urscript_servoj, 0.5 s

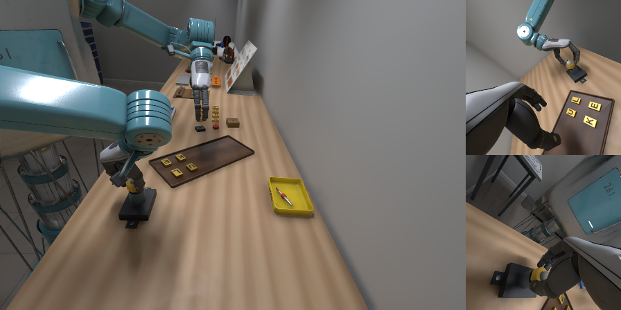R joints 80 4 -97 53 -61 93 42, 426 -18 81, -1 22 -98, -100 0 1, 29, tips 15 24 124, 21 65 126, 4 70 126. L joints 36 60 -31 119 74 -68 -7, 429 244 170, 0 0 -100, -66 76 0, 59, tips 15 -10 124, 21 -84 126, 4 -84 125. Torso joints 386. Base. Camera 776 -279 423, -33 78 -53, 89 45 9
servoj([1.3953, 0.0720, -1.6936, 0.9201, -1.0680, 1.6190, 0.7326]) # right
rq_move(178) # right
set_thumb([0.015, 0.024, 0.124]) # right
set_index([0.021, 0.065, 0.126]) # right
set_middle([0.004, 0.070, 0.126]) # right
servoj([0.6264, 1.0550, -0.5448, 2.0793, 1.2979, -1.1920, -0.1262]) # left
rq_move(98) # left
set_thumb([0.015, -0.010, 0.124]) # left
set_index([0.021, -0.084, 0.126]) # left
set_middle([0.004, -0.084, 0.125]) # left
set_torso([0.386])
set_base([0.000, 0.000, 0.0000])

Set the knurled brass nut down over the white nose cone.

servoj([1.3957, 0.0729, -1.6933, 0.9223, -1.0680, 1.6182, 0.7332]) # right
rq_move(133) # right
set_thumb([0.015, 0.016, 0.125]) # right
set_index([0.021, 0.077, 0.126]) # right
set_middle([0.004, 0.078, 0.126]) # right
rq_move(97) # left
set_thumb([0.015, -0.009, 0.124]) # left
set_base([0.000, 0.000, 0.0001])
